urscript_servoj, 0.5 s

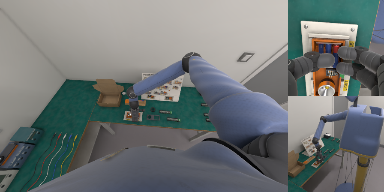R joints 74 14 -118 107 -63 -22 10, 511 37 25, -2 0 -100, -99 17 2, 3, tips 0 -14 158, 15 12 160, -15 12 160. Torso joints 890. Base. Head -5 55. Camera 129 -10 935, 57 -5 -82, -9 -100 0
servoj([1.2991, 0.2455, -2.0652, 1.8640, -1.0990, -0.3904, 0.1819])
rq_move(250)
set_thumb([0.000, -0.014, 0.158])
set_index([0.015, 0.012, 0.160])
set_middle([-0.015, 0.012, 0.160])
set_torso([0.890])
set_base([0.000, 0.000, 0.0000])
set_head([-0.0866, 0.9601])

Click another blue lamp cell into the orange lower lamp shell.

servoj([1.2984, 0.2471, -2.0653, 1.8566, -1.0969, -0.3873, 0.1736])
rq_move(254)
set_thumb([0.000, -0.012, 0.157])
set_index([0.015, 0.010, 0.159])
set_middle([-0.015, 0.010, 0.160])
set_base([0.000, 0.000, -0.0002])
